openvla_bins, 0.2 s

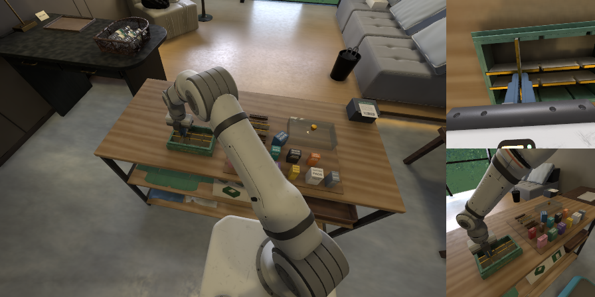R -193 -71 920, 0 57 82, 98 16 -11, 3. Base. Camera 770, 0 -57 -82

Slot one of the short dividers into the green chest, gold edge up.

128 130 131 128 128 128 1 128 128 128
